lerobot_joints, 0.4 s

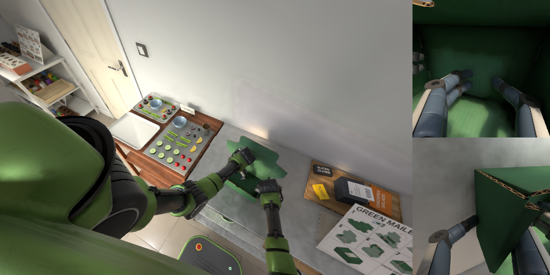R joints -22 4 80 -28 -80 -54, 521 -77 888, 33 28 -90, 1 95 31, 7, tips 0 -11 141, 12 13 144, -12 13 145. L joints -18 18 64 -24 -82 -76, 555 71 889, 3 -30 -95, 15 95 -29, 31, tips 0 26 145, 12 -22 146, -12 -23 146. Torso joints 816. Base. Head 29 53. Camera 95 35 1814, 52 29 -80, 49 -87 0
{"right_j1.pos": -22.0, "right_j2.pos": 3.6, "right_j3.pos": 79.9, "right_j4.pos": -27.7, "right_j5.pos": -79.7, "right_j6.pos": -53.8, "right_grip.pos": 5, "right_thumb_x.pos": 0.0, "right_thumb_y.pos": -11.0, "right_thumb_z.pos": 141.0, "right_index_x.pos": 11.5, "right_index_y.pos": 13.3, "right_index_z.pos": 144.4, "right_middle_x.pos": -11.5, "right_middle_y.pos": 12.7, "right_middle_z.pos": 144.6, "left_j1.pos": -18.1, "left_j2.pos": 17.5, "left_j3.pos": 63.7, "left_j4.pos": -23.7, "left_j5.pos": -82.1, "left_j6.pos": -75.5, "left_grip.pos": 25, "left_thumb_x.pos": 0.0, "left_thumb_y.pos": 26.0, "left_thumb_z.pos": 145.4, "left_index_x.pos": 11.5, "left_index_y.pos": -22.3, "left_index_z.pos": 146.5, "left_middle_x.pos": -11.5, "left_middle_y.pos": -22.6, "left_middle_z.pos": 146.5, "t1.pos": 816.1, "forward.pos": 0.0, "left.pos": 0.0, "turn_left.pos": 0.0, "pan.pos": 29.4, "tilt.pos": 53.2}

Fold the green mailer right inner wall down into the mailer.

{"right_j1.pos": -18.0, "right_j2.pos": -0.1, "right_j3.pos": 83.9, "right_j4.pos": -22.1, "right_j5.pos": -71.8, "right_j6.pos": -58.2, "right_grip.pos": 0, "right_thumb_x.pos": 0.0, "right_thumb_y.pos": 9.3, "right_thumb_z.pos": 132.0, "right_index_x.pos": 11.5, "right_index_y.pos": -5.2, "right_index_z.pos": 136.4, "right_middle_x.pos": -11.5, "right_middle_y.pos": -6.7, "right_middle_z.pos": 136.0, "left_j1.pos": -17.8, "left_j2.pos": 17.5, "left_j3.pos": 62.0, "left_j4.pos": -22.8, "left_j5.pos": -80.3, "left_j6.pos": -75.4, "left_grip.pos": 34, "left_thumb_x.pos": 0.0, "left_thumb_y.pos": 38.3, "left_thumb_z.pos": 148.4, "left_index_x.pos": 11.5, "left_index_y.pos": -22.1, "left_index_z.pos": 146.6, "left_middle_x.pos": -11.5, "left_middle_y.pos": -22.3, "left_middle_z.pos": 146.7, "t1.pos": 815.5, "forward.pos": 0.0, "left.pos": 0.0, "turn_left.pos": 0.0, "pan.pos": 29.4, "tilt.pos": 53.2}
